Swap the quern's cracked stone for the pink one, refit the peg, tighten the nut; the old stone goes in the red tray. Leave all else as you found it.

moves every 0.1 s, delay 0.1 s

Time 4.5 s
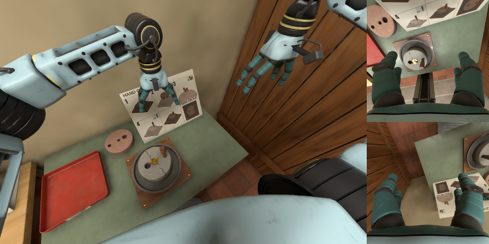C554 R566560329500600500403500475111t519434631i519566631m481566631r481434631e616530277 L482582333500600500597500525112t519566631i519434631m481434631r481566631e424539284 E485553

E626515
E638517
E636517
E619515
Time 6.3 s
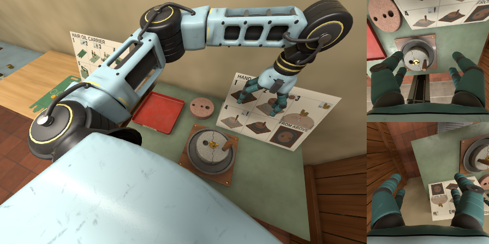C560 R611562247500600499416500554098t519443631i519557632m481557632r481443632e610528173 L563584317500600500589500455092t519555632i519446632m481446632r481554632e490538330 E537560

R442530542501487500500t500504499i500494499m500494499r500506499 L443529548500472500500i500508499m500508499r500492499
R440531543501487501500t500507498i500496497m500496497r500504497 L441530549500472500500t500490499i500509499m500509499r500491499
R440531543501488501500t500504498i500501497m500501497r500499497e497475554 L441529549500472501500t500489499i500510499m500510499r500490499
R441532543501488501500t500502500e493476560 L442529547500473501500t500489500i500511500m500511500r500489500
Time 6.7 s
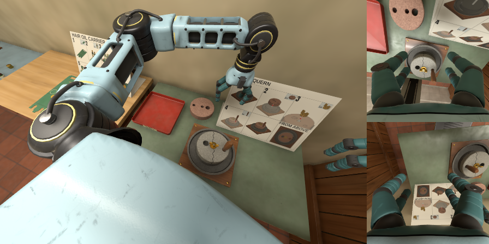C560 R596571259501600499410501543079t519450632i519546633m481546633r481454633e612521185 L547593331501600500598499482075t519545631i519454631m481454631r481546631e471543338 E537560

R440532543501488501500t500514500i500479499m500479499r500521499e489480565 L447526543500473501500t500488500i500512500m500512500r500488500
R440532543502487501500t500509500i500491500m500491500r500509500e485486568 L453524538500474501500t500488500i500512500m500512500r500488500
R440531543502487501500t500510499i500496499m500496499r500504499 L465517528500479500500t500488500i500512500m500512500r500488500
R441531543502487501500t500504499i500495499m500495499r500505499 L476512519500484500500t500495500i500512500m500512500r500488500
